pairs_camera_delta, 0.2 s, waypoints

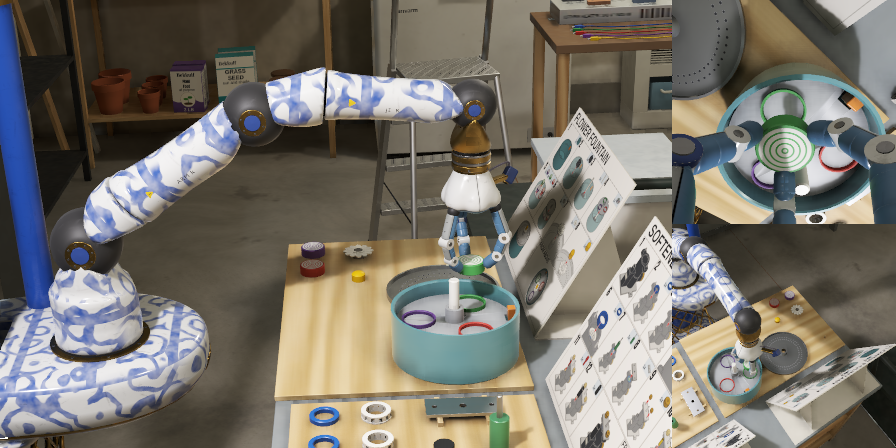R 212 53 1768, 4 92 38, 19 37 -91, 39, tips 0 -26 147, 24 14 146, -24 14 147. Base. Camera 879, -5 -92 -38

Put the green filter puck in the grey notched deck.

position x=+0 y=+15 z=+8 rotation rx=+0.0 ry=-0.3 rz=+0.7 grip=-15 thumb thumb_x=+0 thumb_y=+9 thumb_z=-3 index index_x=-9 index_y=-5 index_z=-4 middle middle_x=+12 middle_y=-8 middle_z=-5
